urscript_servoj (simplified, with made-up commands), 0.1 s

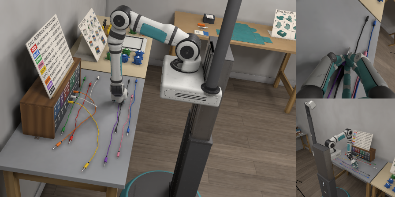R joints 7 70 116 78 -46 117, 390 -218 22, -2 -71 -71, -95 25 -22, 6, tips 0 -9 145, 9 -3 145, 6 7 144, -3 14 146, -11 -8 146. Torso joints 908. Camera 221 1493 1169, 0 -84 -55, -99 -8 13
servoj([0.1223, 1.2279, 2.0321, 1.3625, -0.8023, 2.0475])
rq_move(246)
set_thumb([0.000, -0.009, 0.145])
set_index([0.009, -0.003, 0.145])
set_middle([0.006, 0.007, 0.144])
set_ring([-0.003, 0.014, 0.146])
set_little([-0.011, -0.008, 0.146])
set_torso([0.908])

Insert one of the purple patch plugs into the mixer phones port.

servoj([0.1227, 1.2260, 2.0341, 1.3619, -0.8028, 2.0477])
rq_move(255)
set_thumb([0.000, -0.005, 0.142])
set_index([0.002, -0.001, 0.140])
set_middle([0.001, 0.002, 0.140])
set_ring([-0.001, 0.001, 0.140])
set_little([-0.003, 0.000, 0.140])
